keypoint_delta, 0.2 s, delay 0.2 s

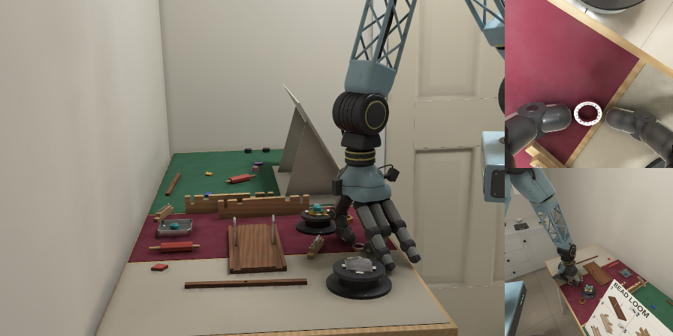R 204 463 1135, 0 100 -1, 49 -1 -87, 34, tips 0 -30 158, 30 124 157, 0 28 160, -30 122 159. Base. Camera 468, -1 25 97, 100 4 0

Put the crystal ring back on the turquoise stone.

R500500500505500492495500509t500504500i500499500m500496500r500503497 B500500500
